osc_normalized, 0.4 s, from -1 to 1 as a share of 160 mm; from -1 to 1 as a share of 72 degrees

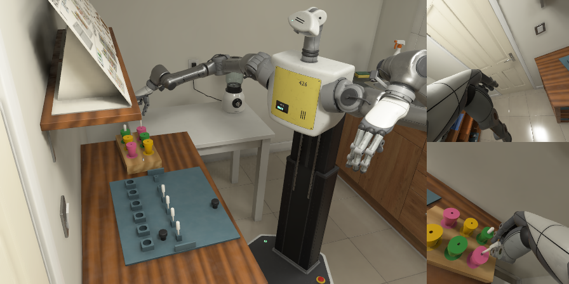R 382 -742 1062, 2 -3 -100, 87 -49 3, 7, tips 16 38 134, 26 62 135, 7 61 135, -11 44 65. L 510 482 1426, 0 0 -100, -100 0 0, 104, tips 9 10 133, 25 -112 135, 7 -113 135, -11 -113 131. Base. Camera 1328 794 1901, -60 -63 -49, -73 68 2

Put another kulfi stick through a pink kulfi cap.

[0.002, 0.003, -0.047, -0.002, -0.009, -0.001, 1.00, 0.006, 0.041, -0.018, -0.008, -0.019, -0.006, -0.007, -0.025, -0.006, 0.000, 0.005, -0.022, 0.000, 0.000, 0.000, 0.000, 0.000, 0.000, -1.00, 0.000, 0.000, 0.000, 0.000, 0.000, 0.000, 0.000, 0.000, 0.000, 0.000, 0.000, 0.000, 0.000, 0.000, 0.000]
